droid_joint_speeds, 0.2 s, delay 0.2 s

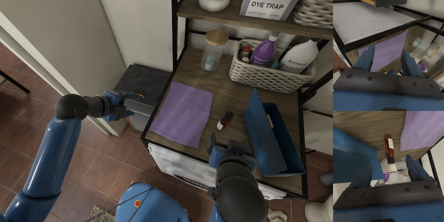R joints -13 -18 138 -2 -73 2, 488 -136 1103, 70 13 -70, -18 98 0, 80. L joints 10 -22 136 16 -72 -102, 469 225 1071, 67 -14 -73, 74 0 67, 64. Torso joints 831. Base. Camera 285 -69 1555, 40 29 -87, 51 -86 -5

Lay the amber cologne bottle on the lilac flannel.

[-0.21, -0.09, 0.12, -0.19, -0.01, 0.17, 0.15, 0.21, -0.11, 0.09, 0.18, 0.01, -0.19, 0.32, 0.000, 0.051, -0.155, 0.28]
